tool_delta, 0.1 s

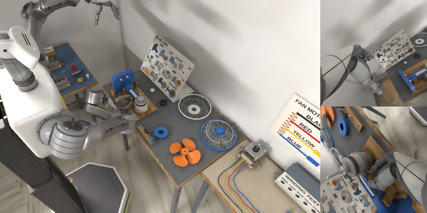R -184 1085 950, 81 0 59, 25 90 -35, 20, tips 15 31 134, 24 67 135, 6 68 135, -11 68 131. L -283 645 1142, 0 100 0, -83 0 -56, 104, tips 9 10 133, 25 -112 135, 7 -113 135, -11 -113 131. Base. Camera 1959, 1 77 63, 100 -1 0

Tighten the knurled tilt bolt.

R500500501499501505495t501507499i500499500m500500499r500496500 L501499500500500500500 B500500500
